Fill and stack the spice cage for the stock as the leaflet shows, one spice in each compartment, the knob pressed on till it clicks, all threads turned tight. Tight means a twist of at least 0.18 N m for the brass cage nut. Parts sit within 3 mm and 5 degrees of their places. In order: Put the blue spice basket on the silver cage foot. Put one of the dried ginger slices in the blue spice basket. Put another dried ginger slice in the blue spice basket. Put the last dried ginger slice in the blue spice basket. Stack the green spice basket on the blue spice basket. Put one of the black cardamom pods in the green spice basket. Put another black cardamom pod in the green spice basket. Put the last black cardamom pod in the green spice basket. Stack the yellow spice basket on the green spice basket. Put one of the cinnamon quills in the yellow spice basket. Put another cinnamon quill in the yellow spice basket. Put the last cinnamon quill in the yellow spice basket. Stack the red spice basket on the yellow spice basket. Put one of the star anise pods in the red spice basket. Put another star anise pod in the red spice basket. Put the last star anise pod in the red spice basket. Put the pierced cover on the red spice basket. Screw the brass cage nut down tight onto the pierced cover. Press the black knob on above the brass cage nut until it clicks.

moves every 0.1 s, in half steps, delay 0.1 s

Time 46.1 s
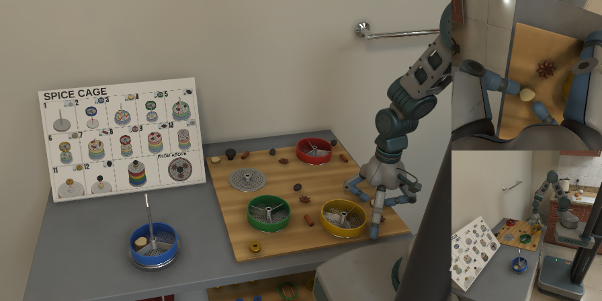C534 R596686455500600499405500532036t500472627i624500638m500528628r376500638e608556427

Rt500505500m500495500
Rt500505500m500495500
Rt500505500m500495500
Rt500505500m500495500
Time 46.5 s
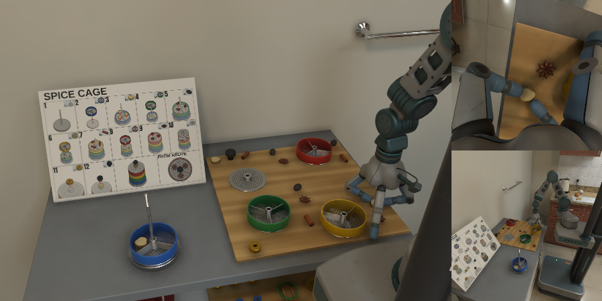C534 R596686455500600499405500532023t500480627i624500638m500521628r376500638e608556427

Rt500505500m500495500
Rt500501499m500499499
Ri498500502m500498498r502500502
Ri497500503m500498497r503500503
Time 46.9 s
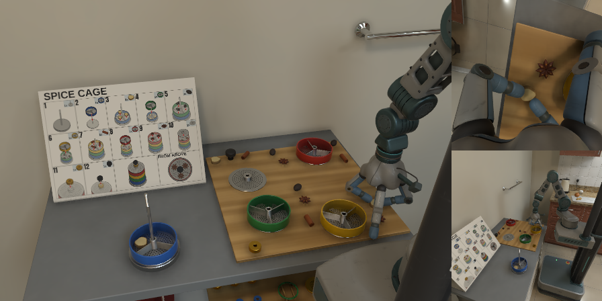C534 R596686455500600499405500532019t500481628i624500638m500520628r376500638e608556426

Ri496500503
Ri496500503r503500502
hold
Ri494500505r502500502
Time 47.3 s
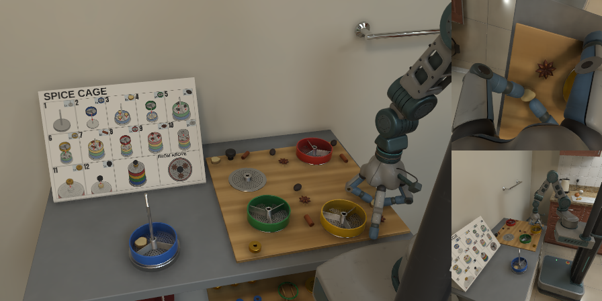C534 R596686455500600499405500532019t500481628i623500639m500520628r380500642e608556427

Ri496500504r504500503
R500490500
R500472500i494500505m500498499
R494456498i497500503
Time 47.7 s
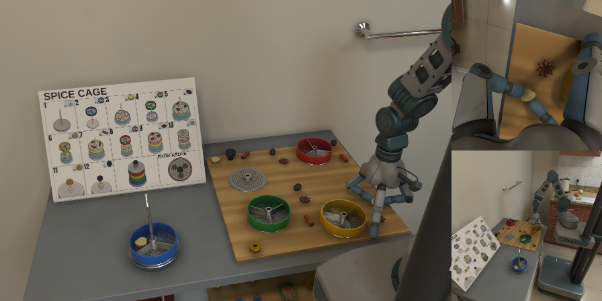C534 R596683455500600499405500533019t500481628i620500642m500520628r384500645e609554424

R486450497
R465454492500502500500i498500501
R438458484i500500499
R417462478501502498500i499500500
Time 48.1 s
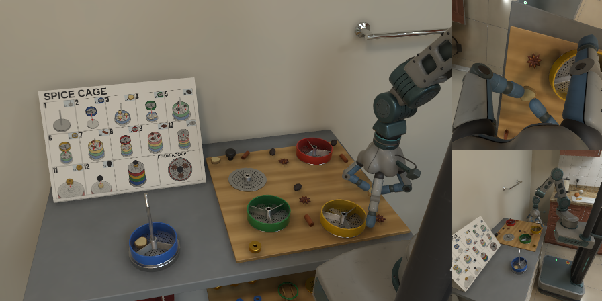C534 R591674454499600500406500533019t500481628i617500644m500520628r384500645e610550418

R406470477i499500501
R400476477500502500500
R398482477
R399484475
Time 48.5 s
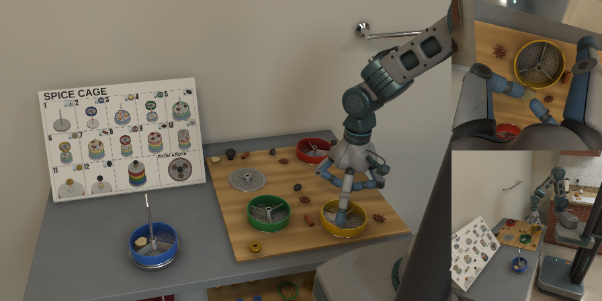C534 R571668449500600501406500535019t500481628i617500644m500520628r384500645e603548414

R399486475497502501500
R399488475
R399492475e447512508
R397492474500500500500
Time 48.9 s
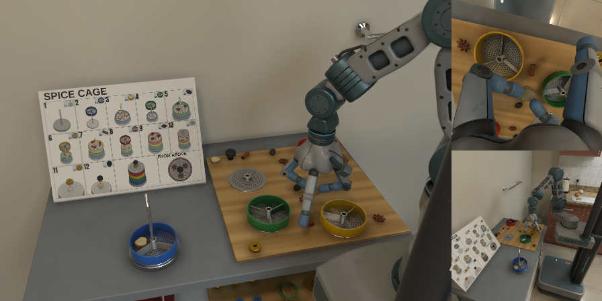C534 R546665442500600500407500536019t500481628i616500645m500520628r384500645e589549415

R399494475
R396494476500502500500
R398496477
R399496475
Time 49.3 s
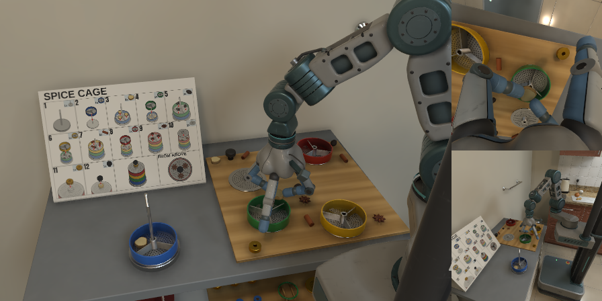C534 R524664437501600500407501537019t500481628i616500645m500520628r384500645e574552416

R399498475501502503500
R397500474
R399502475
R399504475499500504500
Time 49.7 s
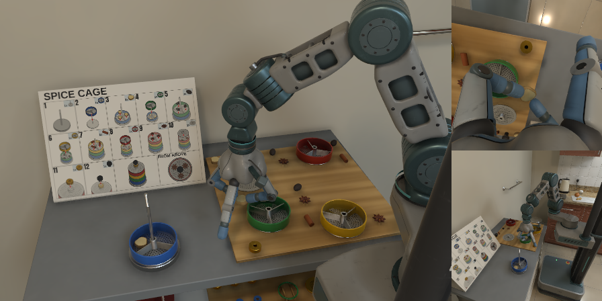C534 R502664431500600500408500538019t500481628i616500645m500520628r384500645e558556416

R399506475497502508500
R401508475497502516500
R401512475496502526500
R405516477496502532500e474528502
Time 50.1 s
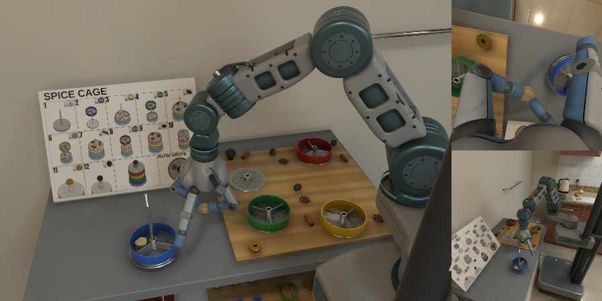C534 R483665427493600498408494539019t500481628i616500645m500520628r384500645e547560416

R408524478496502532500
R424532481496500526500
R446540486497500514500
R469540492
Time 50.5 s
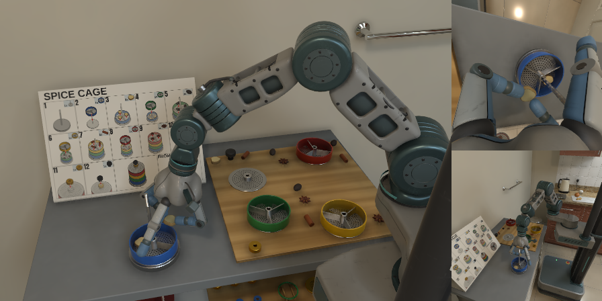C534 R464671422475597495411479541019t500481628i616500645m500520628r384500645e540566416

R490538499
R499526502
R502512501
hold
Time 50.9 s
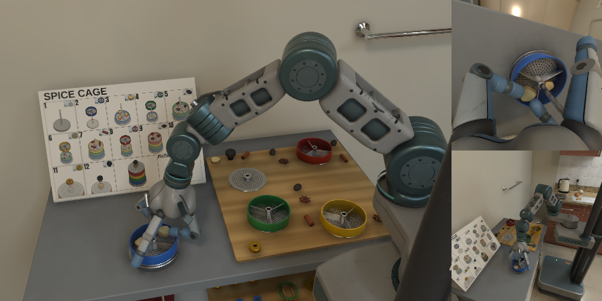C534 R461678422474596495411478541019t500481628i616500645m500520628r384500645e535571416

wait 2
Rm500499499
Rt500499500m500499500
Rt500498500m500502500
Rt500496500m500504500
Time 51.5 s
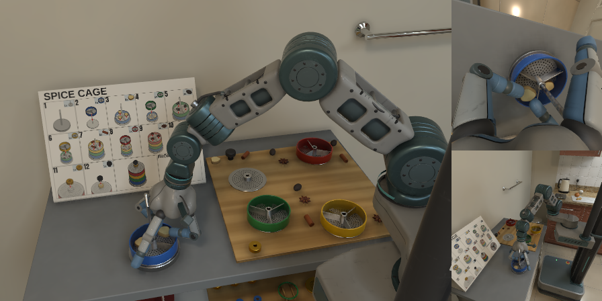C534 R461678421474596495411478541020t500480628i616500645m500520628r384500645e535571416

Ri503500498m500503500r497500498
Ri505500496r495500496
Ri505500496r495500496
hold
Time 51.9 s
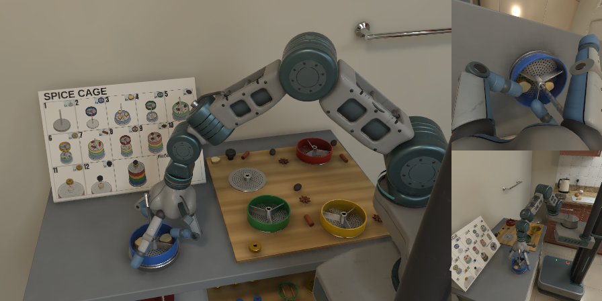C534 R461678421474596495411478541026t500477628i621500641m500523628r380500641e535571416

hold
R509480503500496500500r499500499
R521460507500490500500
R542448518501482496500i501500499r498500499
R561450531504476489500t500495500i502500498m500505500r498500498
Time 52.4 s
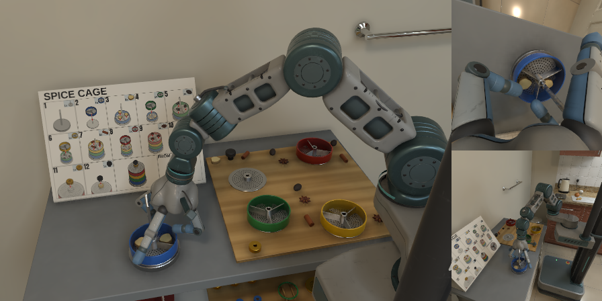C534 R463674422474596494410478538026t500477628i621500641m500523628r379500640e538568416

R572456543507474479500
R573464552509474472500r499500499
R570470561512474470500i501500499
R565476570511472474500m500501499
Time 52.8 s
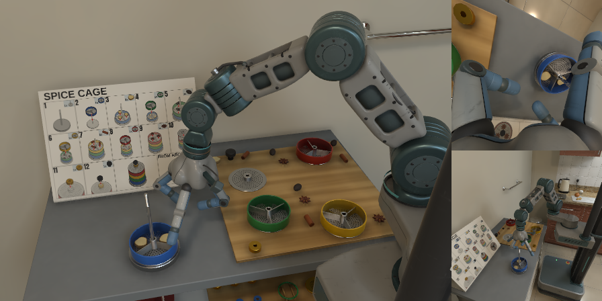C534 R480664432490599496402491517036t500472628i623500639m500527628r376500638e547562419

R561482577506472483500
R552486585500472494500
R545490593491472497500
R533496596480472497500
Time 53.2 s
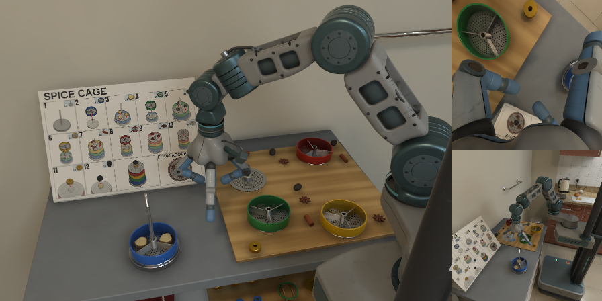C534 R491660447499600498400499498036t500472628i624500639m500528627r376500638e551561423

R521506600472474495500
R513512601472474495500
R504522594480474496500
R497534579491476497500
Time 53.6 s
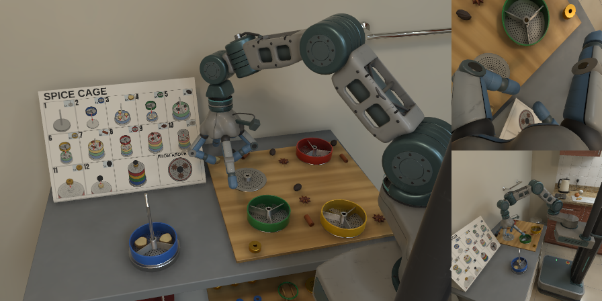C534 R497660467504598481403500478037t500472628i624500638m500528627r376500638e548571441

R493540552496480499500
R495538528500488500500
R497524509502494501500
hold
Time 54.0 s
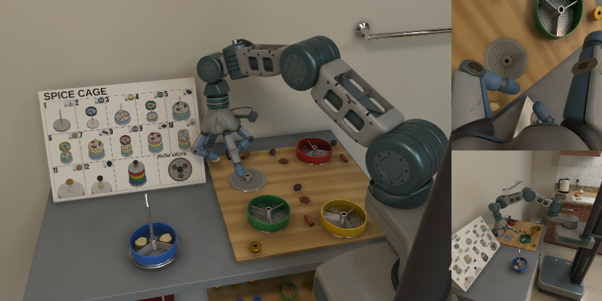C534 R496668479509597477407500463037t500472628i624500638m500528627r376500638e542584450

hold
hold
hold
hold
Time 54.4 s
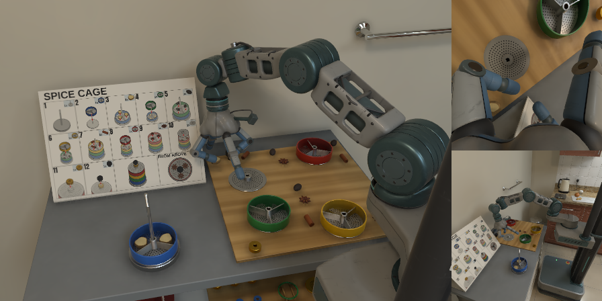C534 R496669480509597478407500463037t500472628i624500638m500528627r376500638e542585450

R499516502500498500500
R501532504500494500500e497530508
R501538503
R503530499
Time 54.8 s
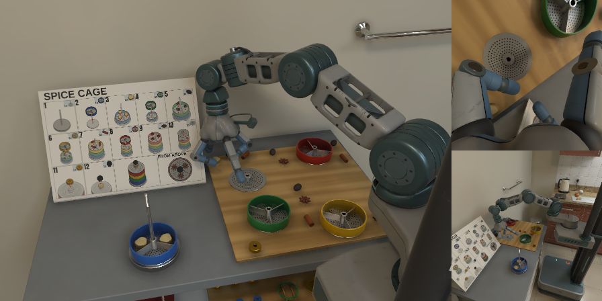C534 R496673480510597478408500460037t500472628i624500638m500528627r376500638e542588451

R511516491
R524506485
R533500477
R535498476
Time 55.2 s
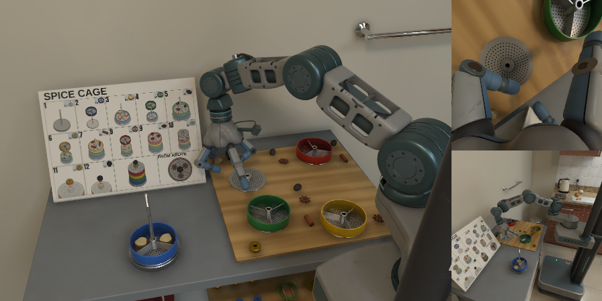C534 R500677478510597478408500460037t500472628i624500638m500528627r376500638e544588450

R530500479
R525500483
R515500488
R506496496
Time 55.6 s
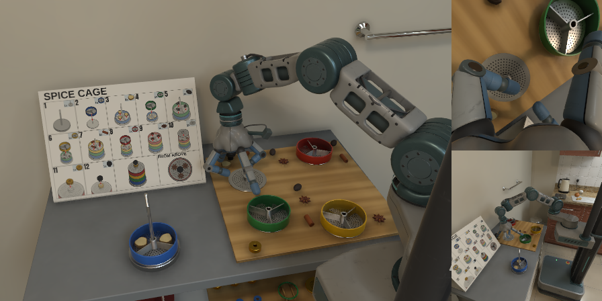C534 R506677473509597478408500460037t500472628i624500638m500528627r376500638e551583447

R499484502
R497472503
R497478501
hold
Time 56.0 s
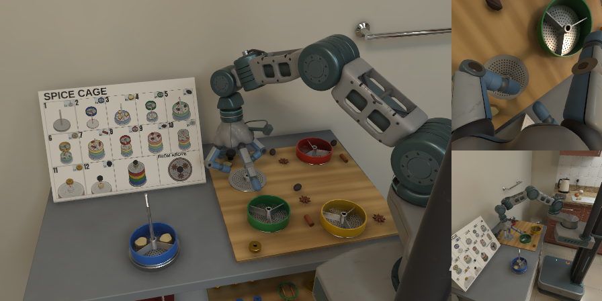C534 R505673474509597478408500460037t500472628i624500638m500528627r376500638e551582447

hold
R508480503500510500500
R519460506502520501500
R537456515509532503500
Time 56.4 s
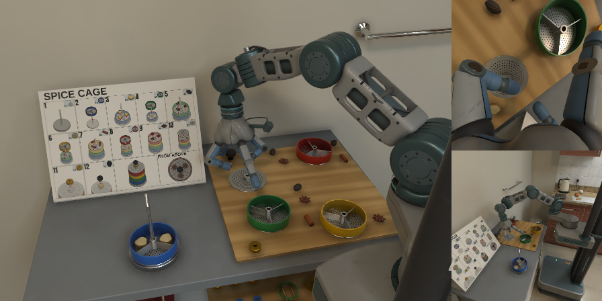C534 R506670474508597478406500465037t500472628i624500638m500528627r376500638e552580447

R547464522518540504500
R545478530524548504500
R535490535527552503500
R513502542522554499500
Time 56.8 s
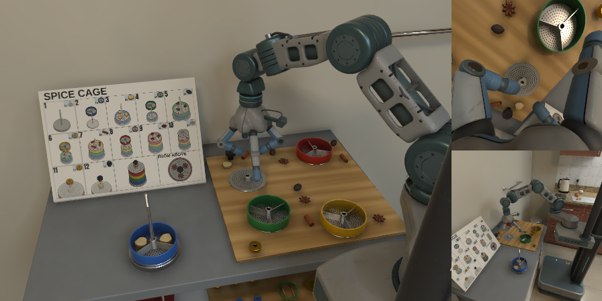C534 R516663481500600493400500501037t500472628i624500638m500528627r376500638e565569441

R492510548516556497500
R465522554509558499500e463536523
R446528554503558499500e449554534
R435532550500554500500
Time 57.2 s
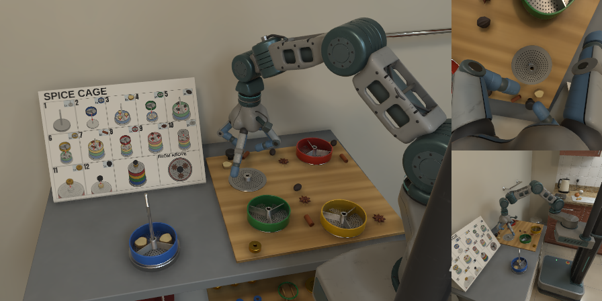C534 R510667492500600500410500543037t500472628i624500638m500528627r376500638e558576445

R432534540500546500500
R445534526502536501500
R463530515502526501500
R483518507502514501500
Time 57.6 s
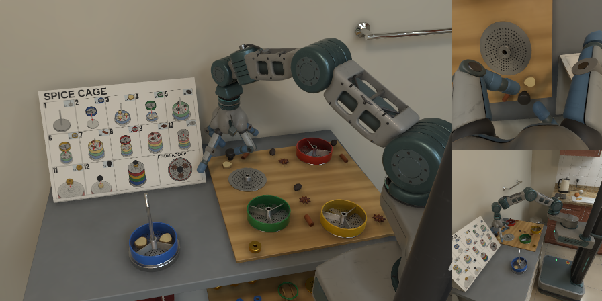C534 R499673498500600499424501565037t500472628i624500638m500528627r376500638e548584450

hold
hold
hold
R500516500500494500500
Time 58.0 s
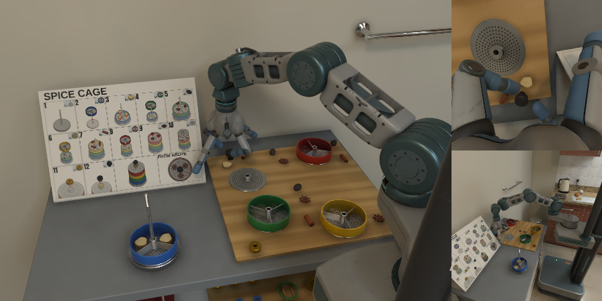C534 R498675499500600500427500568037t500472628i624500638m500528627r376500638e546587450

R501532498500490500500t500501499i499500501m500499499r501500501
R501540498500492500500i500500499m500500501r500500499
R500540500i499500501m500499499r501500501
R500534500i497500503m500499500r503500503
